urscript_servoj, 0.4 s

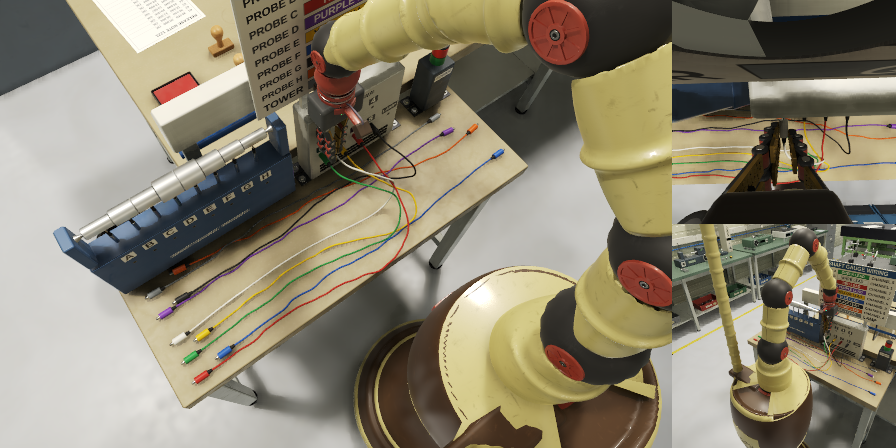R joints -3 12 30 98 0 38 3, 567 32 175, 3 0 -100, 1 -100 0, 12. Torso joints 255. Camera 146 345 986, 32 -25 -92, -58 -81 2
servoj([-0.0586, 0.2038, 0.5289, 1.7056, 0.0003, 0.6692, 0.0447])
rq_move(231)
set_torso([0.255])

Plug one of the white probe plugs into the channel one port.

servoj([-0.0632, 0.2240, 0.5224, 1.6815, -0.0095, 0.6737, 0.0480])
rq_move(255)
